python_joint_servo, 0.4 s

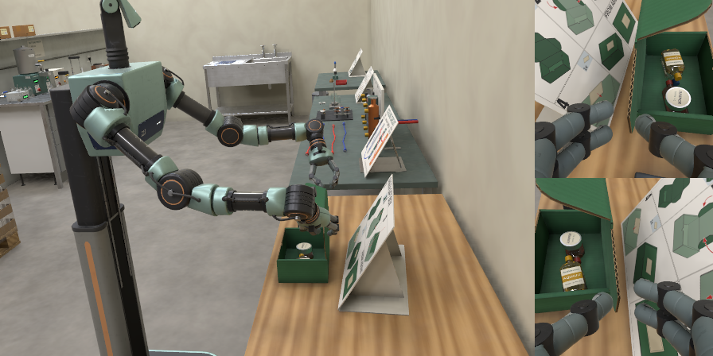R joints 43 13 48 59 -86 -7, 666 -194 997, 20 73 -65, 98 -12 16, 17, tips 0 -18 145, 12 17 146, -12 16 146. L joints 43 13 48 59 -86 -7, 666 189 995, 19 -74 -65, -98 -12 -15, 18, tips 0 18 146, 12 -17 147, -12 -17 147. Torso joints 831. Base. Camera 733 -1478 1599, -16 93 -32, 99 14 -7
right.servo_j([0.752, 0.232, 0.836, 1.022, -1.508, -0.125])
right.gripper.move(0.017)
right.move_thumb(0.000, -0.018, 0.145)
right.move_index(0.012, 0.017, 0.146)
right.move_middle(-0.012, 0.016, 0.146)
left.servo_j([0.751, 0.224, 0.829, 1.023, -1.504, -0.122])
left.gripper.move(0.018)
left.move_thumb(0.000, 0.018, 0.146)
left.move_index(0.012, -0.017, 0.147)
left.move_middle(-0.012, -0.017, 0.147)
torso.move(0.831)
base.move(0.000, 0.000, 0.000)

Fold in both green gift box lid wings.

right.servo_j([0.756, 0.197, 0.792, 0.998, -1.470, -0.130])
right.move_index(0.012, 0.016, 0.146)
right.move_middle(-0.012, 0.017, 0.146)
left.servo_j([0.742, 0.191, 0.817, 0.991, -1.468, -0.118])
left.move_middle(-0.012, -0.018, 0.147)
base.move(0.000, 0.000, 0.001)
